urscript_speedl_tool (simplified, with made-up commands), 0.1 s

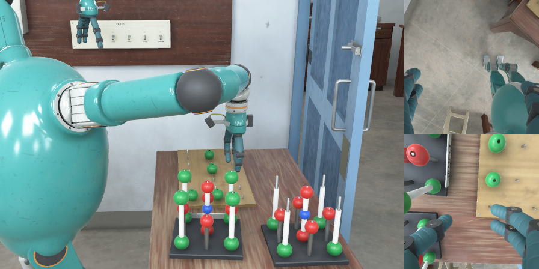R 93 515 1210, 0 100 0, -15 1 99, 50, tips 0 -34 145, 12 33 147, -12 33 147. L -397 268 1716, 0 100 0, 61 0 -79, 126, tips 0 75 145, 12 -74 147, -12 -74 147. Base. Camera 657, 0 34 94, 100 -1 0

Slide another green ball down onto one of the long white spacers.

right: speedl(in_tool([0.080, 0.112, 0.183, 0.00, 0.00, 0.00]), a=5)
right: rq_move(155)
right: set_thumb([0.000, 0.000, 0.000])
right: set_index([0.000, 0.000, 0.000])
right: set_middle([0.000, 0.000, 0.000])
left: speedl(in_tool([0.000, 0.000, 0.000, 0.00, 0.00, 0.00]), a=5)
left: rq_move(0)
left: set_thumb([0.000, 0.000, 0.000])
left: set_index([0.000, 0.000, 0.000])
left: set_middle([0.000, 0.000, 0.000])
set_base([0.000, 0.000, 0.00])
